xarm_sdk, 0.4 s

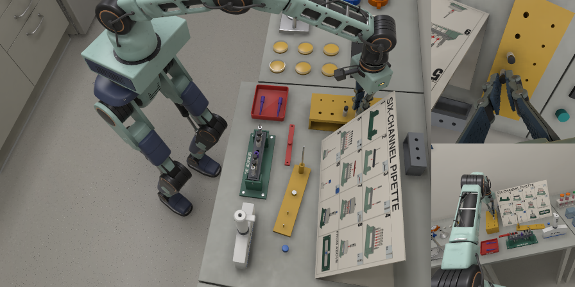R 672 200 109, 0 0 -100, -84 54 0, 11. Base. Camera 808 -535 1079, -38 37 -85, 83 55 -13
arm.set_servo_cartesian([671.7, 200.1, 109.4, 179.9, 0.3, -122.8])
arm.set_gripper_position(65)
base.move(0.0, 0.0, 0.0)

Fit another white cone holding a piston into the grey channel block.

arm.set_servo_cartesian([671.6, 200.1, 109.5, 179.9, 0.4, -122.7])
arm.set_gripper_position(159)
base.move(-0.2, -0.1, 0.0)
